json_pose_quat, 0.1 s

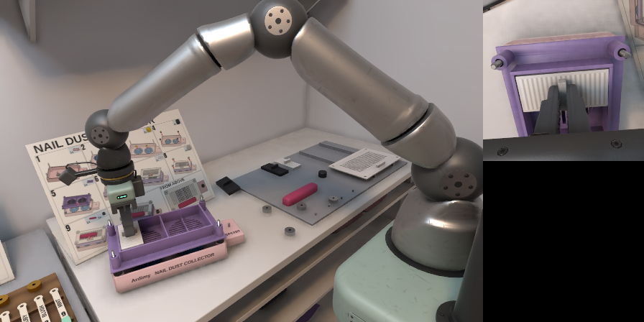R 499 409 103, 0 1 -100, 96 -28 0, 7. Base. Camera -107 587 492, 71 -59 -39, -66 -75 -5
{"arm": {"position": [0.499, 0.409, 0.103], "rotation": [0.002, -0.801, -0.599, -0.002], "gripper": 0.007}, "base": [0.000, 0.000, 0.000]}

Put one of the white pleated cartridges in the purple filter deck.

{"arm": {"position": [0.499, 0.409, 0.098], "gripper": 0.000}}
